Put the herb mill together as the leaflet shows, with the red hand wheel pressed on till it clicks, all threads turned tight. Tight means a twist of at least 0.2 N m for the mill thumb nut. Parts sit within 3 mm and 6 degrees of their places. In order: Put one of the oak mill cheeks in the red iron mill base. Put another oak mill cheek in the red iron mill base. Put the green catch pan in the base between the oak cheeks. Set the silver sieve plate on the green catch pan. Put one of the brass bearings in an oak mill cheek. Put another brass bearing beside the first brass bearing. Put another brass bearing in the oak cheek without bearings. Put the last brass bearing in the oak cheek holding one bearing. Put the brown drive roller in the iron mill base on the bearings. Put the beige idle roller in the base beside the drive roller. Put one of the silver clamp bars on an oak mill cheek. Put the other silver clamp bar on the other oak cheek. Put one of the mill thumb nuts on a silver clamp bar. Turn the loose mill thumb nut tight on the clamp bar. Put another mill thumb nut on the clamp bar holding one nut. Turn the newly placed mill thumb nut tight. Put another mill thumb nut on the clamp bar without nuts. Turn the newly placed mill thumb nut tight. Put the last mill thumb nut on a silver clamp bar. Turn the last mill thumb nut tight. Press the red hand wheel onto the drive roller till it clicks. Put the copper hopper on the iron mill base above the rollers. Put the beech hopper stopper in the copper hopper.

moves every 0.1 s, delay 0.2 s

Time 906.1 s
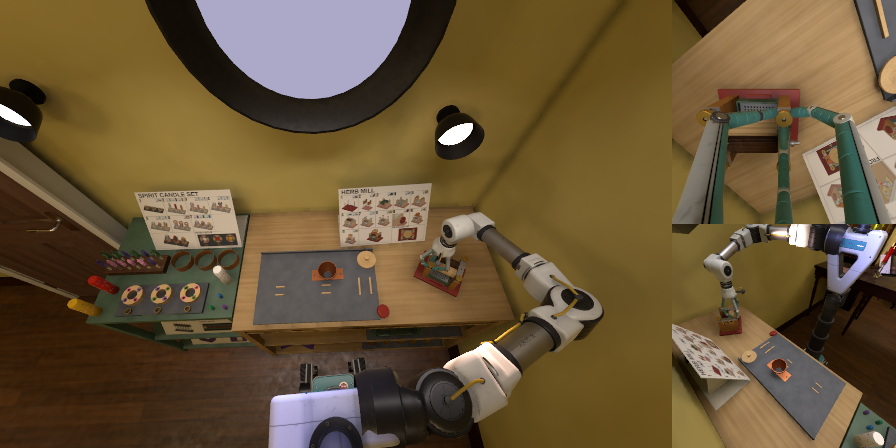C557 R599761369500600500448500585022t500483699i515509699m485508699e631657292

R499498499501426499500t500498500m499502500e500498501
R499499499501422499500t500497500i503501500m498502500
R498498499500421500500
R499499498500421500500t500500499
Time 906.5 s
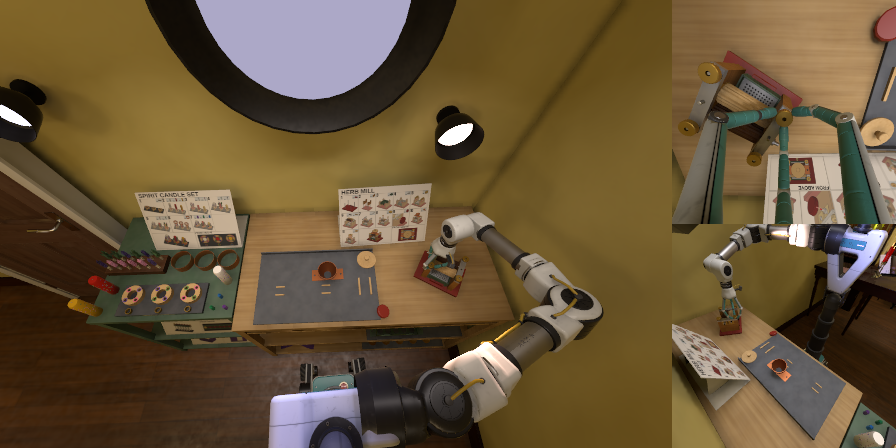C557 R599761369500600501407500536027t500480699i517510700m483510699e631657292

R499499498500421499500t500499500i501501500m498501500
R499499498500421499500
R499498499500420499500t500498501i501500500
R499498499500420500500i501500500e500501500
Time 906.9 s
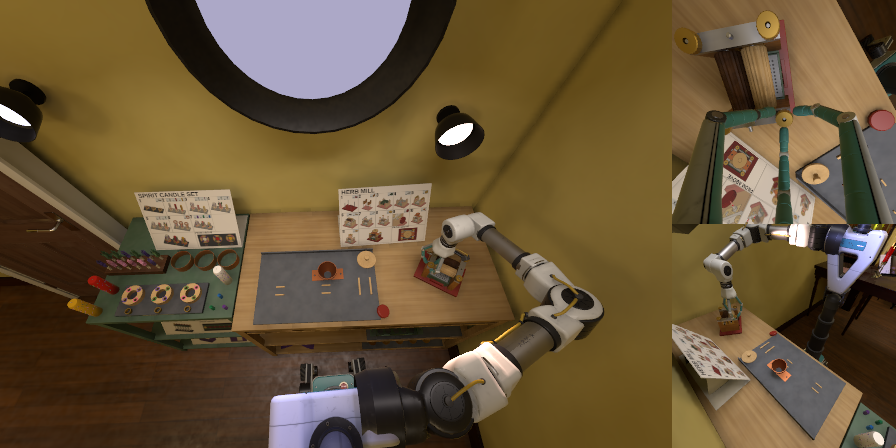C557 R599761369500600500411500455032t500478699i519511700m481511699e631657292

R499499499500421500500
R499498499500421500500
R499498498501421500500e500498501
R499498498501420499500
